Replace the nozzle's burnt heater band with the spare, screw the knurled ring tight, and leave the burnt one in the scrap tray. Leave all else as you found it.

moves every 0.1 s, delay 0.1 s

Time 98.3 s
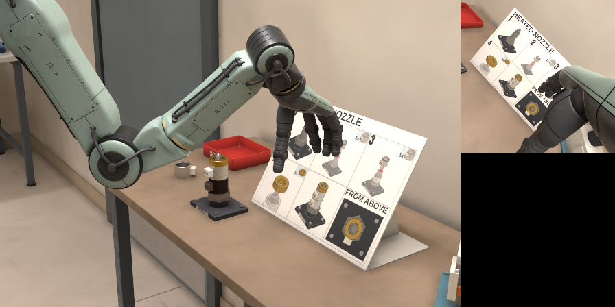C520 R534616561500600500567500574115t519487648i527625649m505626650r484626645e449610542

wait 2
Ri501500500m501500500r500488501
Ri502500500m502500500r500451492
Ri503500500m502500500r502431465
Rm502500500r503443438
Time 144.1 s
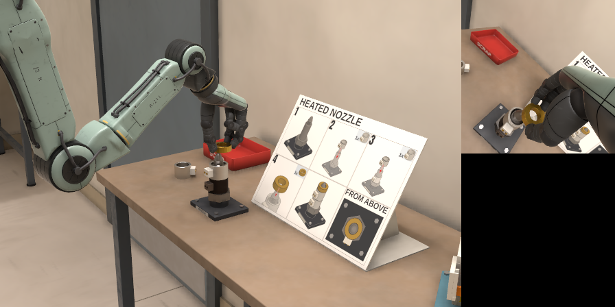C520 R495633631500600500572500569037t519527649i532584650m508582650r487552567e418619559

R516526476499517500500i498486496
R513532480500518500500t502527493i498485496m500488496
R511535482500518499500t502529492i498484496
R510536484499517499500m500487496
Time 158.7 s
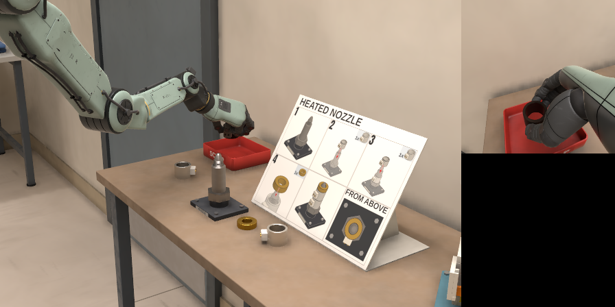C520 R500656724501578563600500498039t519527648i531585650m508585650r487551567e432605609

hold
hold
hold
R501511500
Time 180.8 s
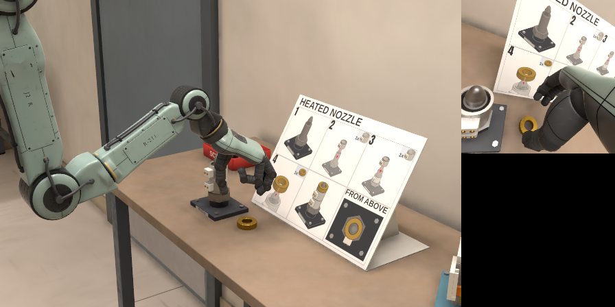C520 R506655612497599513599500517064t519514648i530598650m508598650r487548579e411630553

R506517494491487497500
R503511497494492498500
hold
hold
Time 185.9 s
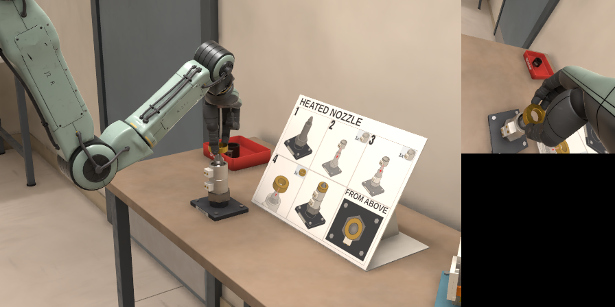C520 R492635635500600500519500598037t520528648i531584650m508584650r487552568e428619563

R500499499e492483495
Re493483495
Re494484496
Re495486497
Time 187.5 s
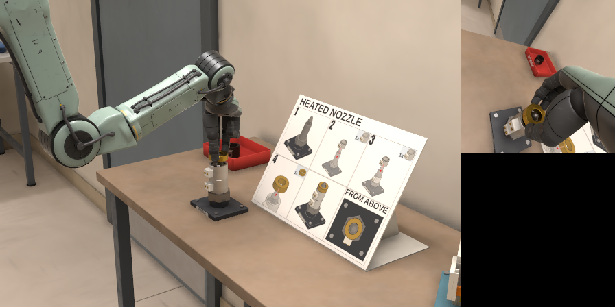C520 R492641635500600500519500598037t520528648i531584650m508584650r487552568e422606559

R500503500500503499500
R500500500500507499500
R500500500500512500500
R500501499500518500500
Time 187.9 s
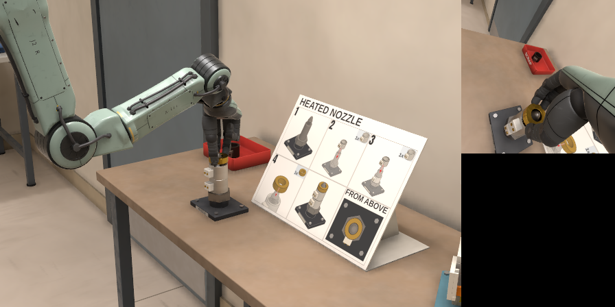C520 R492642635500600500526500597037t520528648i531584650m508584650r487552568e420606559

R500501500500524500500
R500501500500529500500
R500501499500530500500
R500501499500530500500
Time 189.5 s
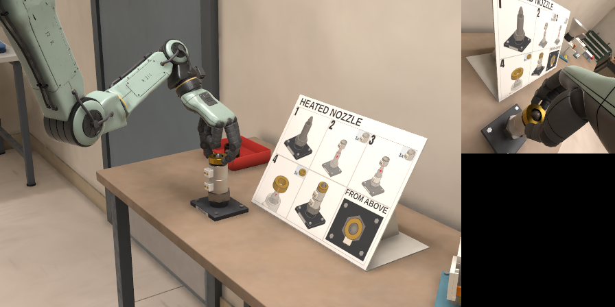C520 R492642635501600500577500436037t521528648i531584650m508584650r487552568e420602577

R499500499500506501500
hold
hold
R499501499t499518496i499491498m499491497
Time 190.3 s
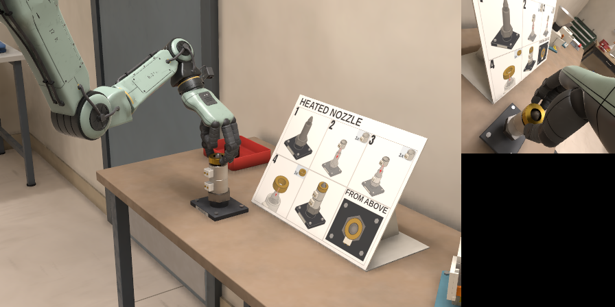C520 R492643635500600500571499429040t522526648i532585650m508585650r487552568e423600582

R500501500501481500500t499500500m500501500
R500500500501470500500t499497500i500503500m500504500
R500500500501461500500t498493500i500507500m500507500r500498504
R500499500501459499500t497493500r500497507
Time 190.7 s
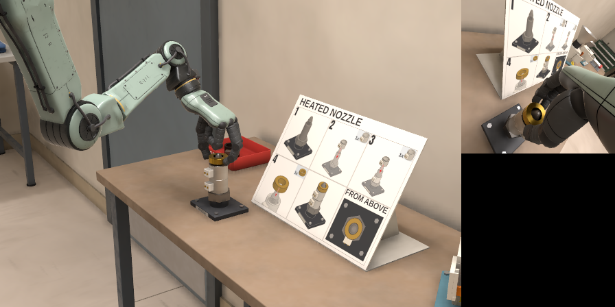C520 R492643635499600499587500451044t522524649i531587650m508587650r487552568e419603575

R500499500501461499500t498496500m500503500r500497508
R500499501501463500500t499500500r500499507
R501499501501465499500
R501499501502467499500r500500503
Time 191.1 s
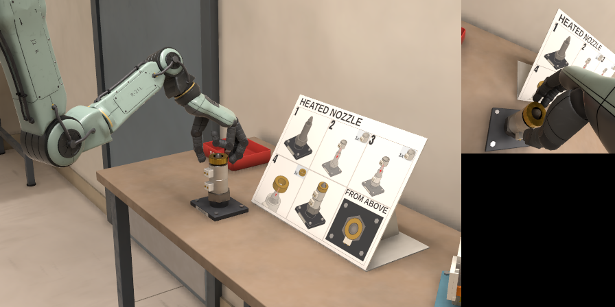C520 R492643635499600499600501508055t519519649i531593650m508593650r487549576e413607562

R501498500502468500500i500499500
R501498500501468499500
R501498500501469499500
R500499500502469500500
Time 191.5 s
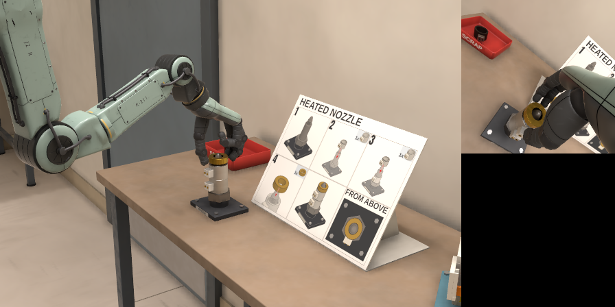C520 R492643635500600499580501559054t519519649i531592650m508593650r487549579e411608556

R501499501502469500500
R501499500501469500500
R501498500501469500500
R501498500501468500500
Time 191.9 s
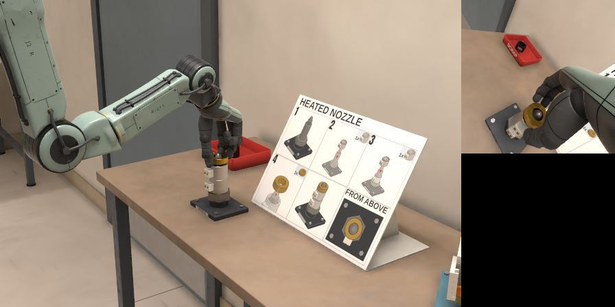C520 R492643635500600500544500590054t519519649i531592650m508593650r487549579e415607556

R501499501500466500500
R501500501500464500500
R501499500500461500500
R501499500500459501500
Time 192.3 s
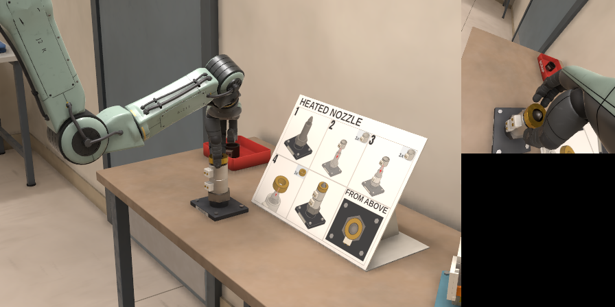C520 R492643635501600500492500600054t519519649i531592650m508593650r487549579e425605561

R501499500500457501500
R501499500500455501500
R501499501500455500500
R501498501500470500500
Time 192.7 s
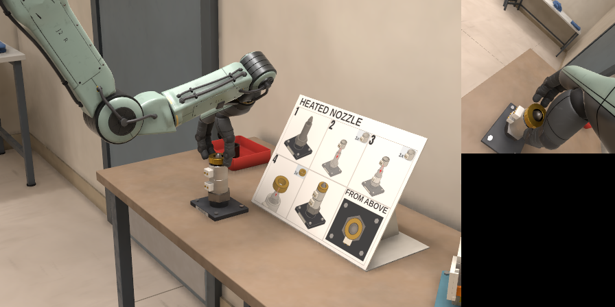C520 R492643635500600500432500573054t519519649i531592650m508593650r487549579e441598570

R500498501500489501500
hold
hold
Rt500501500i500499500m500499500
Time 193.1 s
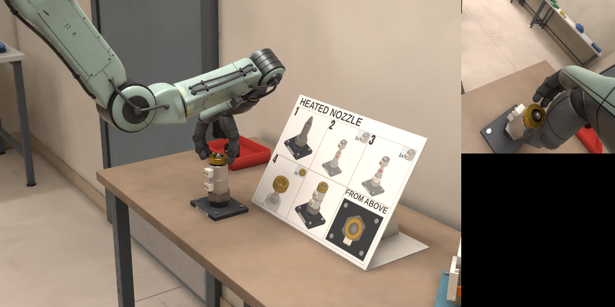C520 R492643635500600500419499559054t519519649i531592650m508593650r487549579e447593575

R501500501499501500500t500505500i500496500m500496500
R501500501499503500500t500508500i500493500m500492500
R500500500500505500500t500510500i500490500m500490500
R499500499500511500500t500502500i499500500m500500499
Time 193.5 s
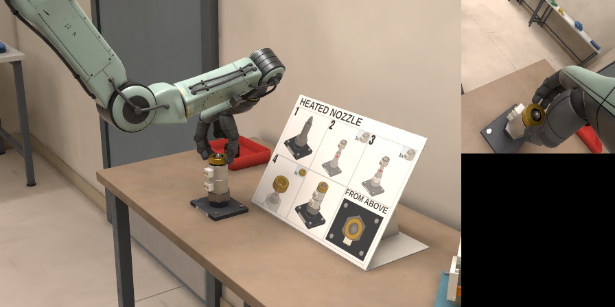C520 R492643635500600499421500562044t519524649i531587650m508587650r487549579e447593575

R499500500500519500500t501509498i499499499m500499499r500500498
R499501500500531499500t502520495i499494498m500494497r500500496
R499501500500540499500t503526493i499489498m499489497
R499500500501543500500i499489498r500500497
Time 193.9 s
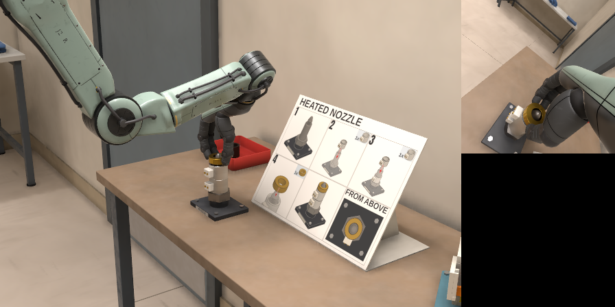C520 R492643635500600499449501586039t519528648i530585649m508585649r487549576e441598570

R499500501501543500500t503527492i499486497m499487496r500500497
R499500501500541499500t503527493i499486497m500486496r500500497
R499500501500537499500m500487496r500501497
R500500500500535499500r500501497
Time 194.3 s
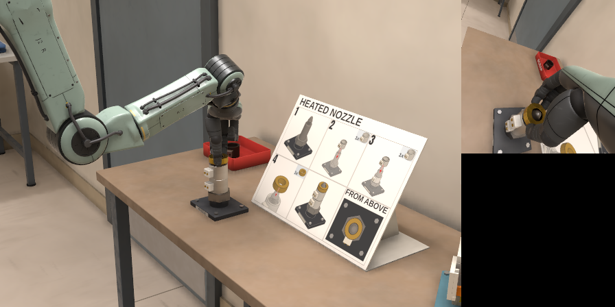C520 R492643635499600500511500599037t519528648i531584649m508585649r487549573e425605561

R500500500500534499500
R500500500500532499500t503528492r500501497
R500500500500530499500
R500500500500530499500
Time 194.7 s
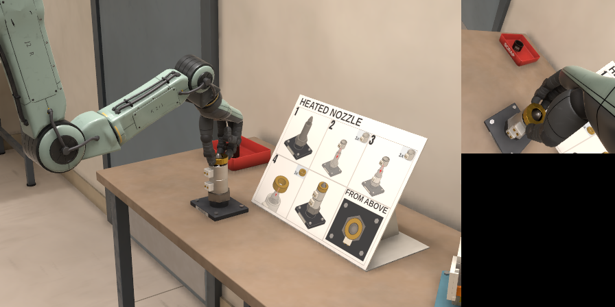C520 R492643635499600500553500585037t519528648i531584649m508585649r487550570e414608556

R500500500500530500500r499501499
R500500500500530500500
R500500500499530500500
R500500500499531500500
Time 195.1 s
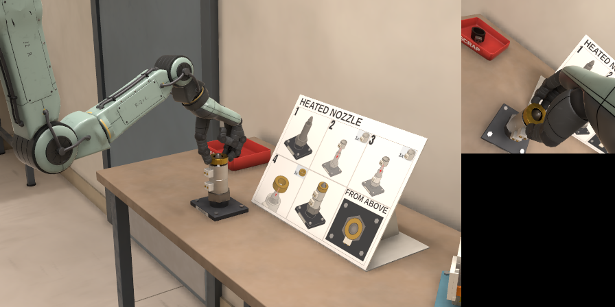C520 R492643635500600500585500552037t519528648i531584649m508585649r486551568e411608556

R500500500500531500500
R500500500500532500500
R500500500499534500500
R500500500499536500500
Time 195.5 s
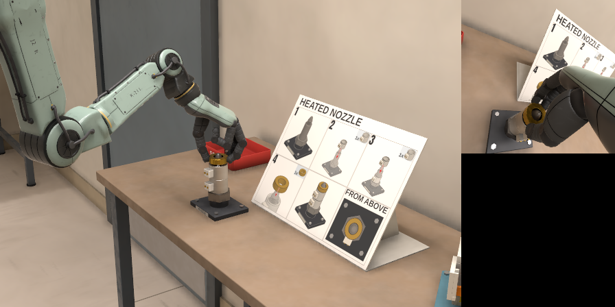C520 R492643635500600501600500500037t519528648i531584649m508585649r486551568e412607561

R500500500499538500500
R500500500499541501500
R500500499500541501500
R500500499500526500500
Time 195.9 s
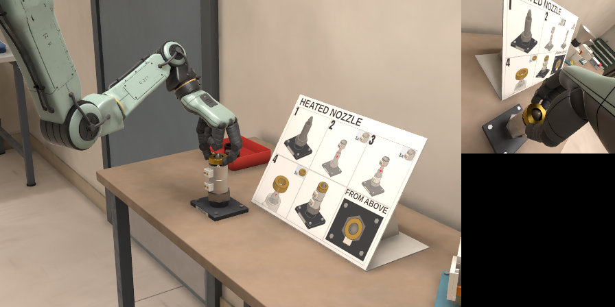C520 R492643635500600500582500443037t519528648i531584649m508585649r486551568e419603575

R500500499499509500500
hold
hold
Rt501516497i499493499m500493498
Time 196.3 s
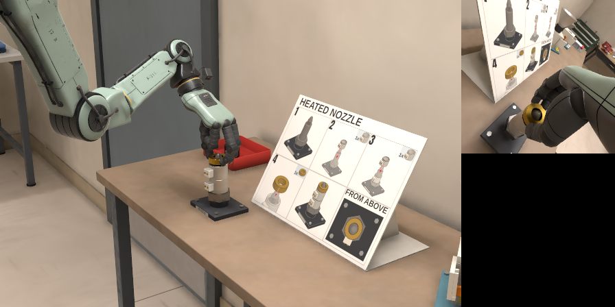C520 R492643635500600500572500431037t520528648i531584649m508585649r486551568e422601581

R500500499500498501500t500501500i500499500m500499500
R499500499500496500500t500499500i500501500m500501500
R499500499500494500500
R500500500500488500500t499500500i500501500m500501500
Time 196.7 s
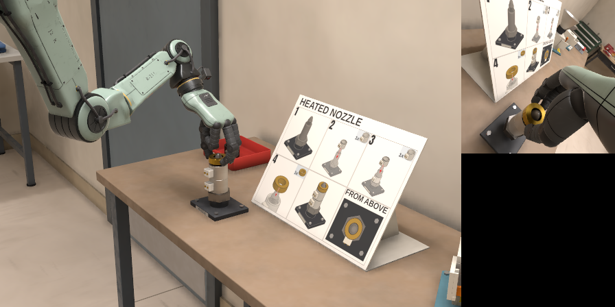C520 R492643635500600500574500433041t521526649i532586650m508586649r486551568e422601580

R500500500500481500500t499500500m500501500
R500501500501471500500t499497500i500504500m500504500
R500500500501462500500t498493499i500506500m500507500r500498505
R500499499501460500500i499505500m500505500r501497508
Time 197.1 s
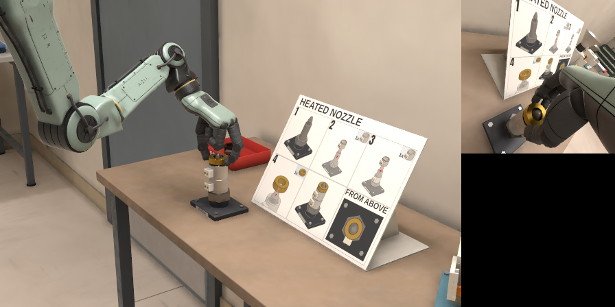C520 R492644635499600500593500463046t520523649i532588650m508589649r486551568e418604573

R500499499501462499500t500497500r501497508
R500500500501463499500r500499506
R500500501501465500500i500501500r500500504
R500499501501468500500t500501500
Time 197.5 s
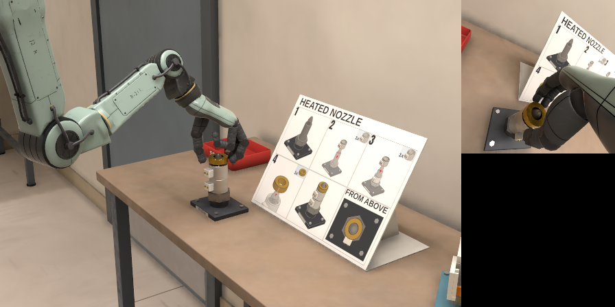C520 R492644635499600499598501520054t519519648i531592650m508592649r486548578e412607560

R500499500501469499500
R501498500502469499500
R501499500501469500500
R500499500501469500500
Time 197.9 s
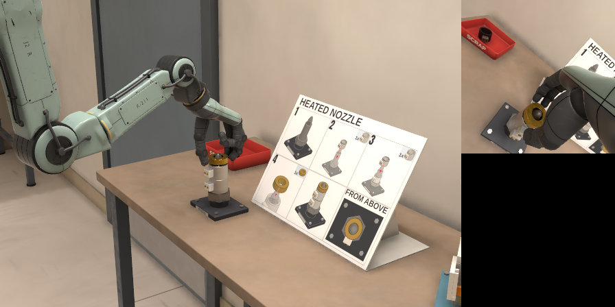C520 R492643635500600499578500563054t519519648i531593650m508592649r487548579e411608556

R500500500501470500500
R501500500501469500500
R501499500501468500500
R501499500500468501500
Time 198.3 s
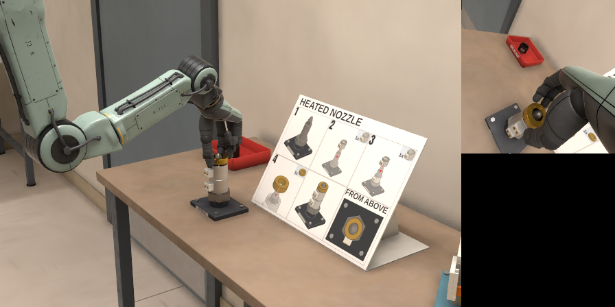C520 R492643635500600500546500589054t519519648i531593650m508592649r487548579e415607557

R501499501500465501500
R501500501500463501500
R501500500500461500500
R500499500500458500500
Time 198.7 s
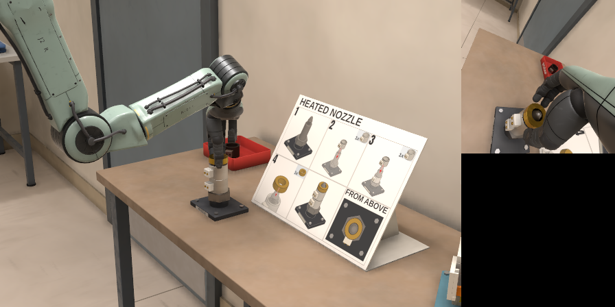C520 R492644635501600500486500599054t519519648i531593650m508592649r487548579e427604562

R500499500500457501500
R501499500499456501500
R500499500499459501500
R500499501499476501500
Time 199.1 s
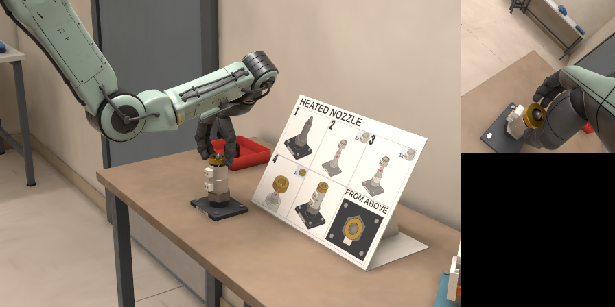C520 R492643635501600500428500570054t519519648i531593650m508592649r487548579e443597571

hold
hold
R500499499500500500500
hold
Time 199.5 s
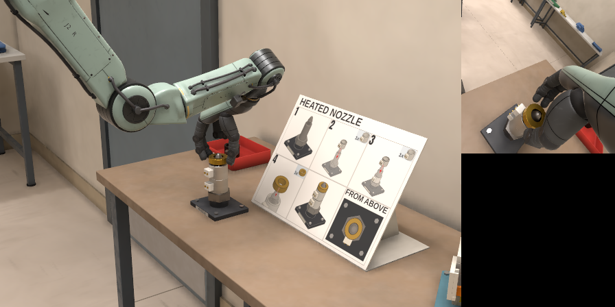C520 R492643635500600500419500559054t519519648i531593650m508592649r487548579e447593575

hold
hold
hold
R499500500500501500500t500504500i500496500m500497500
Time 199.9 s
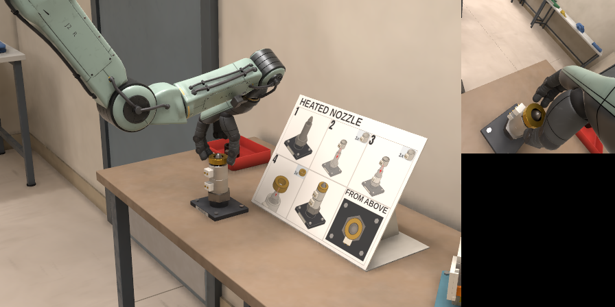C520 R492643635500600500419500559054t519519648i531593650m508592649r487548579e448593575

Rt500507500i500493500m500494500
R500500500500503500500t500510500i500490500m500491500
R500500500500505500500t500499500i500501500m500501500
R500500500500511500500t500505499i500500499m500501500r500500499
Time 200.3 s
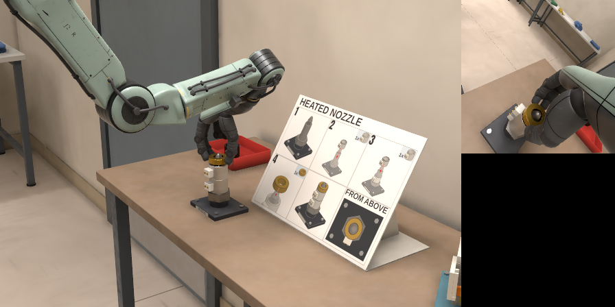C520 R492643635500600500422500562041t519525649i531585650m508585649r487548579e447594575

R499500500500519500500t501516496i499495498m500496498r500500497
R499500500500531500500t503529493i499486497m500486496r500500496
R499500500500540500500
R499500500500543500500t503527493i498487498r500500497
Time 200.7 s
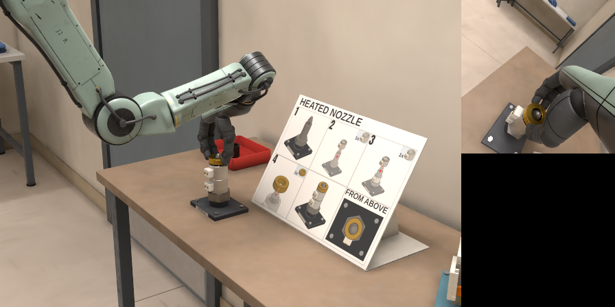C520 R492643635500600499443500582038t519527648i531585649m508585648r487548576e441598570

R499500500500543499500m499488497r500500497
R499500501500541499500i498486497r500501497
R499500500501537499500t504527493r500501497
R499500500501535499500
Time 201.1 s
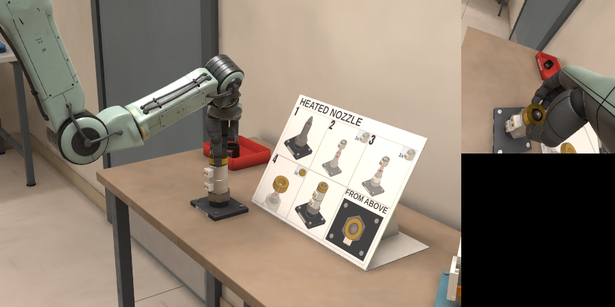C520 R492643635499600500511501599037t518528648i531584650m507585649r487549572e425605561

R500500500500534499500r500501497
R500500501499532499500
R499500501500530499500
R499500500500530500500i498487497r500502498
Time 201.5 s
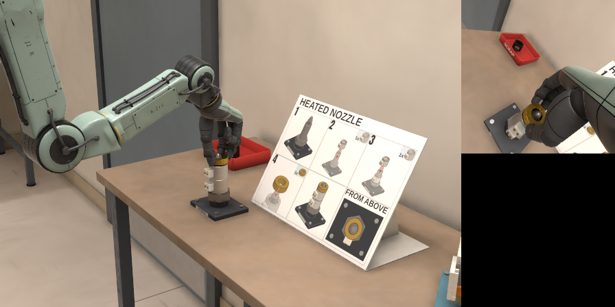C520 R492643635500600500557500582037t519528648i531584650m507585649r487550569e414608556

R500500500500530500500
R500500500499530499500
R500500500499530499500
R500500500500531500500
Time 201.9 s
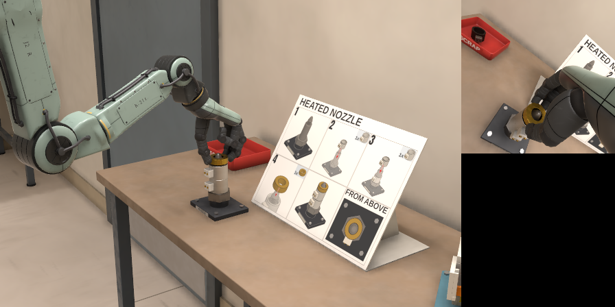C520 R492643635500600500588500548037t520528648i531585650m507585649r487552567e410608556

R500500500500532500500
R500501500499532500500
R500501500499534500500
R500500500499536501500
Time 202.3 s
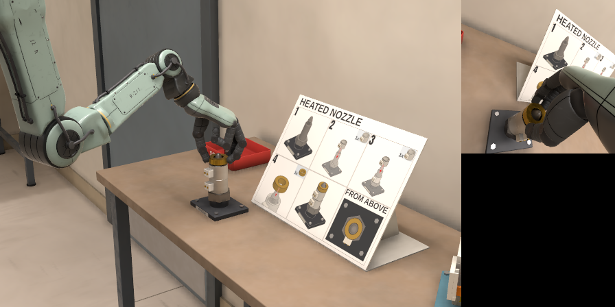C520 R492643635500600500600500500037t520528648i531585650m507585649r487552567e412607561

R500500500500538501500
R500501500500541500500
R500500500499540500500
R500500500499526501500
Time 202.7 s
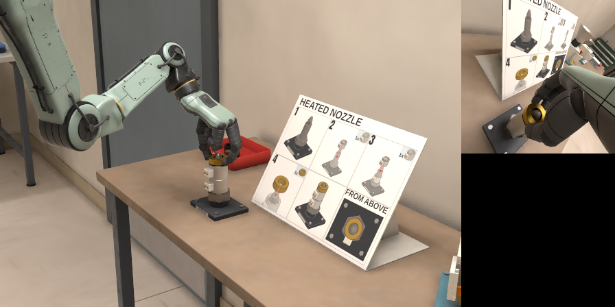C520 R492643635501600501582500443037t520528648i531585650m507585649r487552567e419604574

hold
R500500499500501501500
Rt501526492
Rt501521494i499489497m500491497
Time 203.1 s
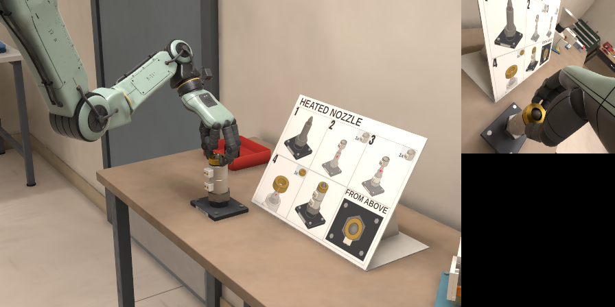C520 R492643635500600500572500431037t520528648i531585650m507585649r487552567e422601581

Rt500508498i499496499m500497499
R500500499500499500500t499500500i500501500m500501500
R500500500500497500500t500499500
R500500500500495500500i500501500m500501500
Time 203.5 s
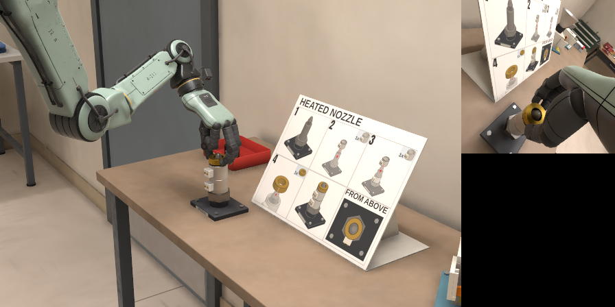C520 R492643635500600500573500432040t520526648i531586650m507586649r487552567e422601581

R500500500500489500500i500501500m500501500
R500500500500482500500t499498500i500503500m500503500
R500500499501472500500t499493500i500506500m500506500r500499503
R500500499501463500500t498492500r500499506
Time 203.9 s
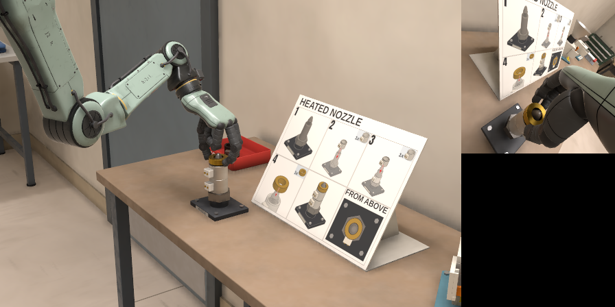C520 R492643635500600500586500449045t521524648i531588650m507588649r487552567e420603577

R499500499501460500500t499495500m501503500r500499506
R500499499501462499500t499499500r500499507
R500499500501464499500t500501500r500499506
R500500501501466500500r500498505
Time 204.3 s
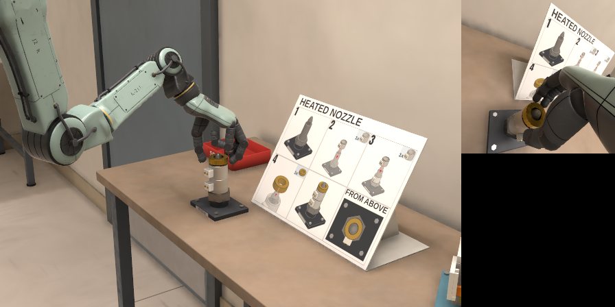C520 R492643635500600499600500505055t519518648i531592650m508592649r487550576e413607563

R500500501501468500500
R500500500501469500500
R500499500501470499500
R500499500501470500500
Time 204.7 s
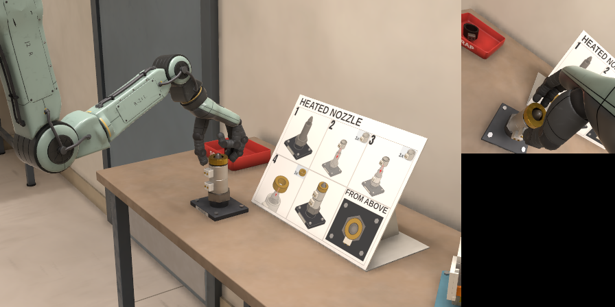C520 R492644635500600499586501552054t519519648i531592650m508592649r487548579e411608556

R501500500501470500500
R501500500501470500500
R500500500501469500500
R501499500501468501500
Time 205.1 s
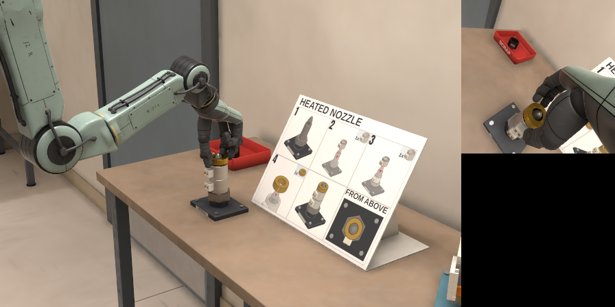C520 R492644635500600500553500585054t519519648i531592650m508592649r487548579e413608556

R501499500500468501500
R501499500500466500500
R500500500500463500500
R500500500500461501500
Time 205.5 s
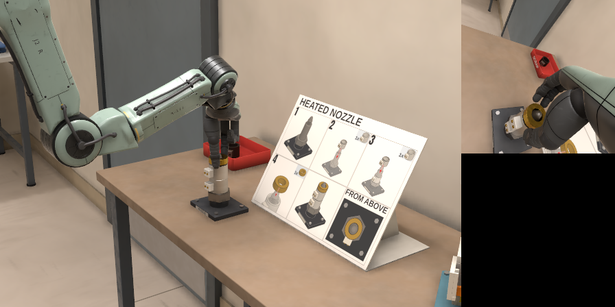C520 R492644635501600500504500600054t519519648i531592650m508592649r487548579e422606560

R501499500500459501500
R501499500499457501500
R500500500499456501500
R500499501499458501500
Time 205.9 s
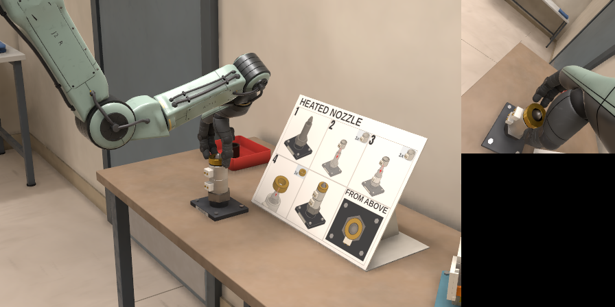C520 R492644635501600500443500582054t519519648i531592650m508592649r487548579e438600568

R500498500499473501500
R500499500499490501500
hold
hold
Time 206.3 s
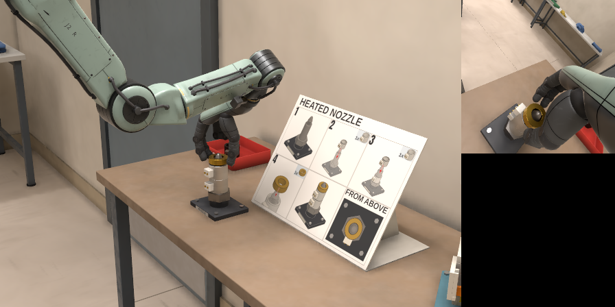C520 R492644635500600500419500559054t519519648i531592650m508592649r487548579e447594575

R500499500500501500500t500501500i500499500m500499500
Rt500505500i500495500m500496500
R500501500500503500500t500508500i500492500m500492500
R500500500500506500500t500510500i500490500m500490500
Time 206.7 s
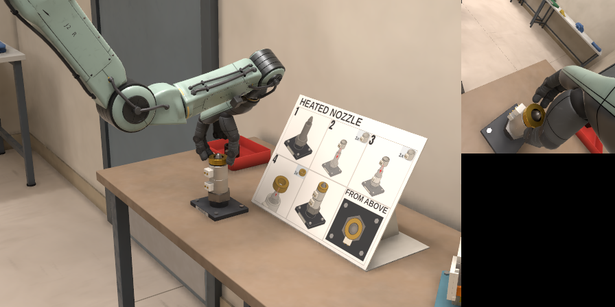C520 R492643635500600500420500560048t520522648i531589650m508590649r487548579e447593575

R500500500500511500500t500502500i500499500m500499500
R499500500500519500500t501510498i499498499m500498499r500500498
R499500500500531500500t502521495i498493498m499493497r500500496
R499500500500540500500t503527493i498488497m499489496
